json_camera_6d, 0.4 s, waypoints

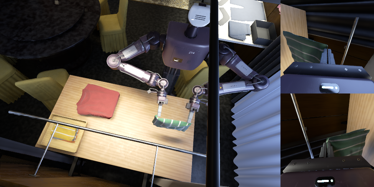R 125 141 1087, -14 99 -4, 5 5 100, 2. L 321 182 1078, -29 96 -4, -4 -5 -100, 2. Base. Camera 2265, 4 -45 -89
{"right": {"position": [0.125, 0.141, 1.087], "rotation": [-0.989, -0.137, 0.053, 0.047, 0.052, 0.998], "gripper": 0.002}, "left": {"position": [0.321, 0.182, 1.078], "rotation": [0.956, 0.288, -0.056, -0.042, -0.053, -0.998], "gripper": 0.002}, "base": [0.000, 0.000, 0.000]}

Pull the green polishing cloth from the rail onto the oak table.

{"right": {"position": [0.108, 0.167, 1.152], "rotation": [-0.989, -0.137, 0.059, 0.068, -0.064, 0.996], "gripper": 0.004}, "left": {"position": [0.305, 0.207, 1.141], "rotation": [0.957, 0.286, -0.047, -0.067, 0.061, -0.996], "gripper": 0.004}, "base": [0.000, 0.000, 0.000]}
